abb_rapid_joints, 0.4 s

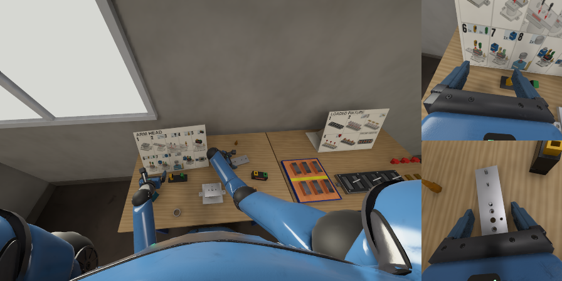R joints -21 23 54 -39 -84 -76, 556 -184 31, 15 -61 -77, -97 -24 0, 82. L joints 15 -23 117 11 -44 163, 456 288 128, 77 7 -64, 6 -100 -4, 94. Torso joints 831. Base. Camera 104 -5 889, 60 -4 -80, -7 -100 0
T_ROB_R: MoveAbsJ [-20.9,22.5,54.0,-39.2,-83.8,-76.4], vmax, fine, tool0;
T_ROB_R: g_MoveTo 82.0;
T_ROB_L: MoveAbsJ [15.2,-22.9,116.7,10.7,-44.4,162.8], vmax, fine, tool0;
T_ROB_L: g_MoveTo 94.0;
Set_torso [830.8];
Set_base [0.0,0.0,0.0];

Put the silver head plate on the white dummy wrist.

T_ROB_R: MoveAbsJ [-20.8,23.3,50.8,-39.3,-81.9,-74.8], vmax, fine, tool0;
Set_base [-0.1,-0.1,0.0];
